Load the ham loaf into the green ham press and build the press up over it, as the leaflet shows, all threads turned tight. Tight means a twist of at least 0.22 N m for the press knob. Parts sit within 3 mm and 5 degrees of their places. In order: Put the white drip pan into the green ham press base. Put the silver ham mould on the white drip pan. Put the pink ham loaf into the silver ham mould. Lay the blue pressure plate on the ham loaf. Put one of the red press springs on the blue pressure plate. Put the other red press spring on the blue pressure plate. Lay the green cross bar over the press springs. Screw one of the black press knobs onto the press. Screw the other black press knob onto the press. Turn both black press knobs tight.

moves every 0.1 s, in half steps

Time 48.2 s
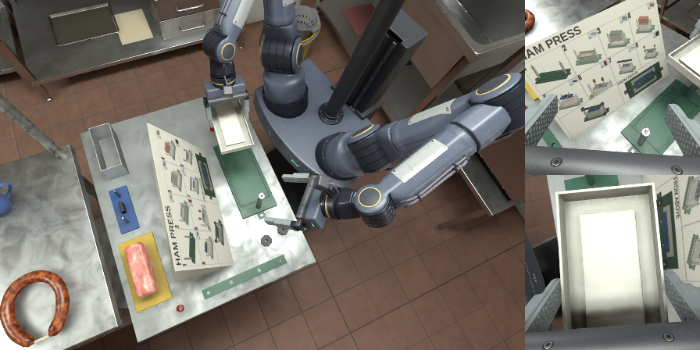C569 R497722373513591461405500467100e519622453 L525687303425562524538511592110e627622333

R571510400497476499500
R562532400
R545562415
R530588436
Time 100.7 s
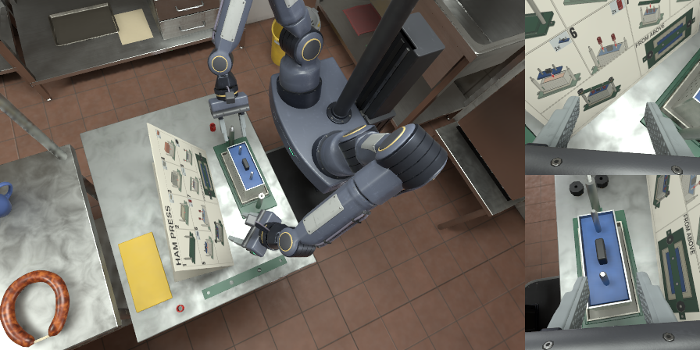C569 R498731369518577439404500471048e512626449 L504733296444577531549500587066e577626306

R438532607500524500500
R439556598500524500500e475524544
R443572587500522500500
R452584564500518500500
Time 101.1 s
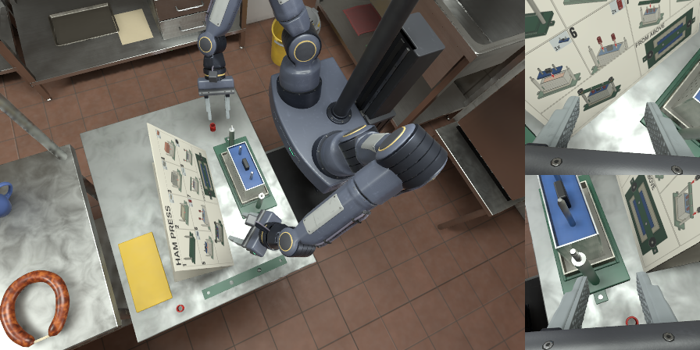C569 R485742390508576436401501488048e507631459 L504733296444577531548500587066e577626306

R464586540501514502500
R477572521501508502500
R488550508
R496524502
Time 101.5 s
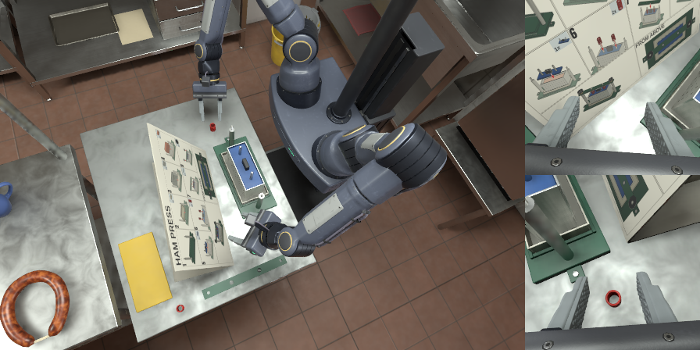C569 R479757396504576435400500495048e494642464 L503733296444577531548500587066e577626306

hold
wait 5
R502498499
hold
hold
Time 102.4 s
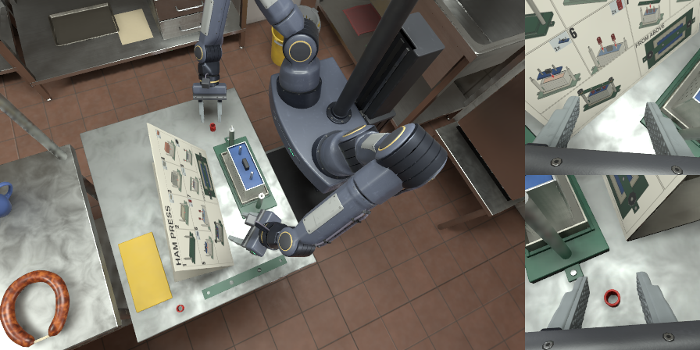C569 R479758395503577436400500495048e494643464 L504733296444577531548500587066e577626306

R503498501
R503502501
R505516502
R506532504500500500485
R506548504
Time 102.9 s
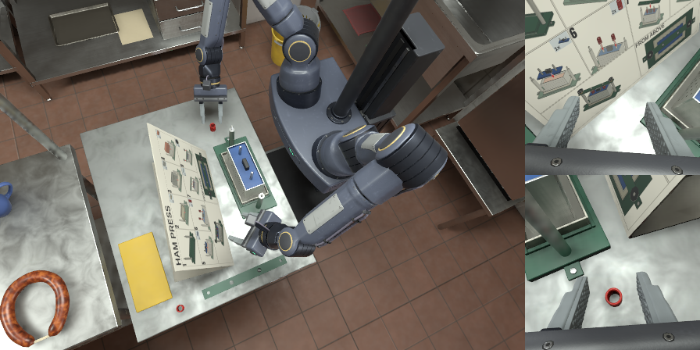C569 R479762396503577436400500495048e491647466 L504733296444577531548500587066e577626306

R504554503
R502544504
R503530501
R503514501
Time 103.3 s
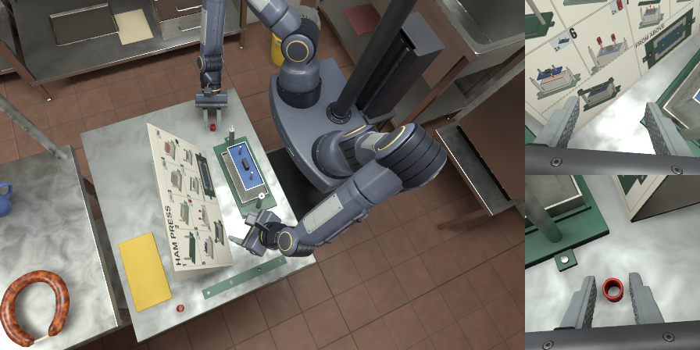C569 R480771396503577436400500495033e485658470 L504733296444577531548500587066e577626306

hold
hold
R502500499500500500483
hold
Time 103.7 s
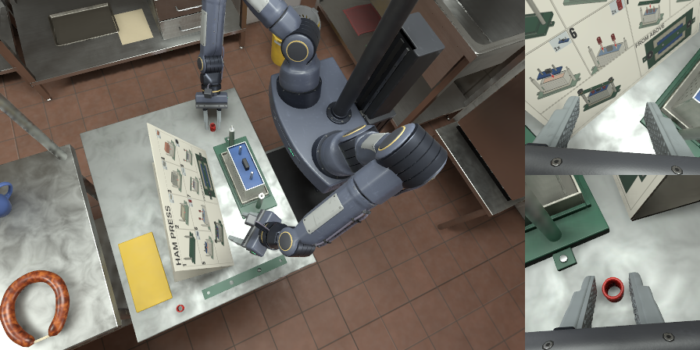C569 R480772396503576436400500495033e485658471 L504733296444577531548500587066e577626306

hold
hold
hold
hold
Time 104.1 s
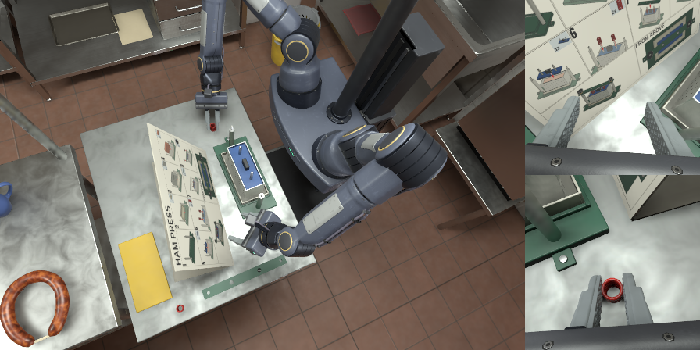C569 R480772396503577436400500495020e485658471 L504733296444577531548500587066e577626306

hold
hold
R503482501
R503462501
R504436496
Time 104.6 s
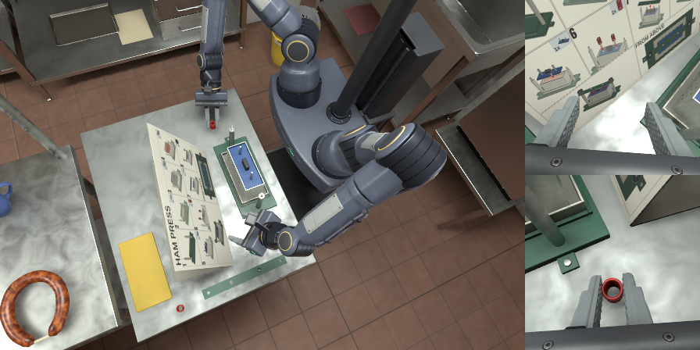C569 R480767396503577436400500495020e487654469 L504733296444577531548500587066e577626306

R507418487
R514400470500494500500
R528390453500490500500
R540394437500486500500
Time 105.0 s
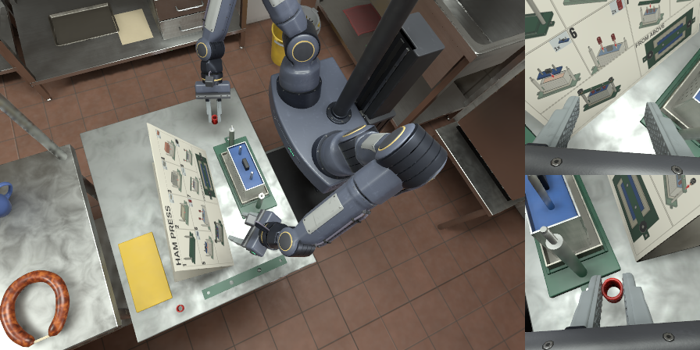C569 R484745388506577436400500490020e501635459 L504733296444577531548500587066e577626306

R550402426500482500500
R553416418499482498500
R558424410497482499500
R563436408497480499500
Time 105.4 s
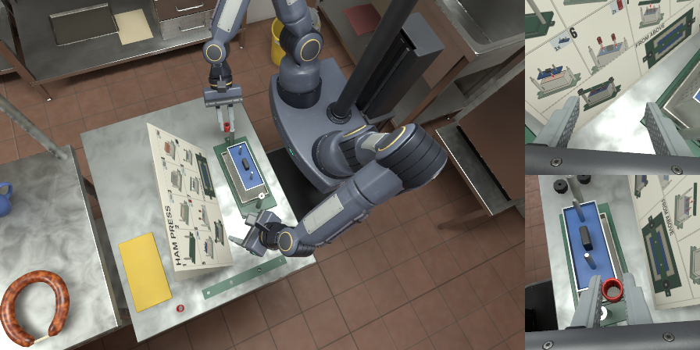C569 R496728370515577437403500476020e514625452 L504733296444577531548500587066e577626306

R569446401500480500500
R568466399500482500500
R567484397498484501500
R560512405497488499500
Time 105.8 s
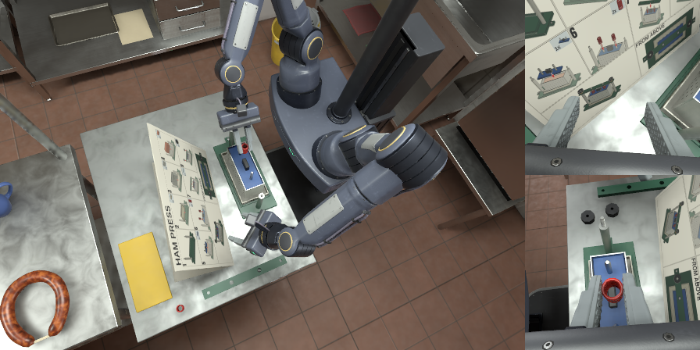C569 R510722348523577440407500464020e514624440 L504733296444577531548500587066e577626306

R550534421499490498500
R529542452
R512540479
R503526496498500501500
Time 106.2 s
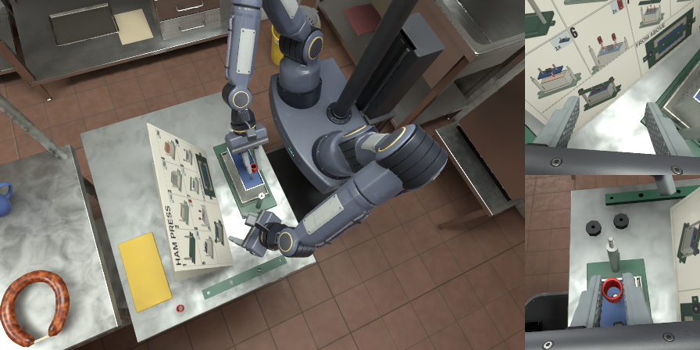C569 R515731338526577441408501461020e507628427 L504733296444577531548500587066e577626306

hold
hold
hold
hold
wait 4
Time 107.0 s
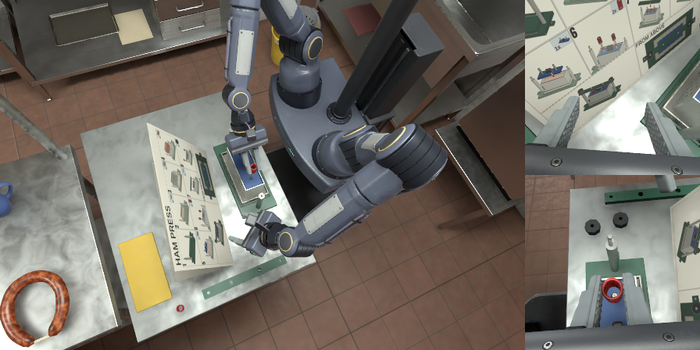C569 R515731339526576441408500460020e506629427 L504733296444577531548500587066e577626306

R502508504
R502518504497500499500
R501526502
R499530503
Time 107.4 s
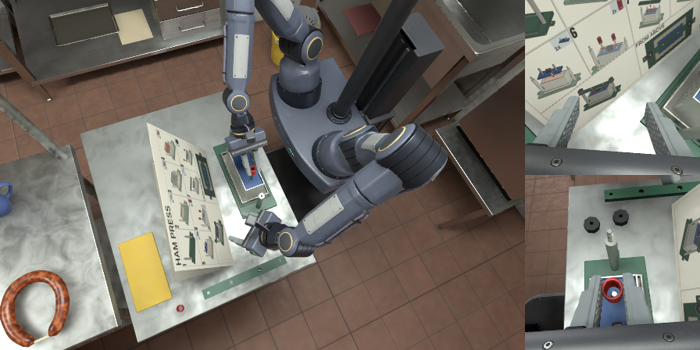C569 R515735339526576440408500460020e502632426 L504733296444577531548500587066e577626306

R501534502
R501534502
R501536502
R502534504
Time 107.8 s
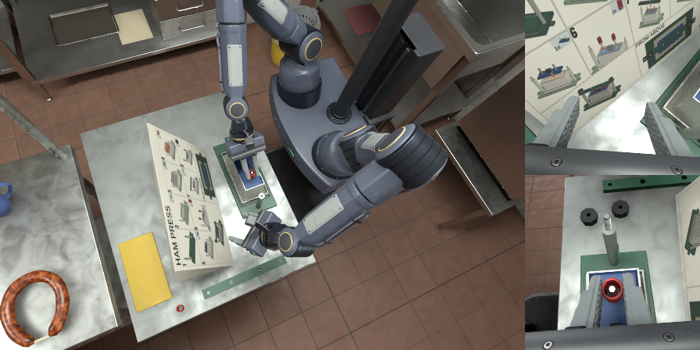C569 R515743339526576440408500461020e495638424 L504733296444577531548500587066e577626306

R502530504
R501524502
R503514501
R501504502
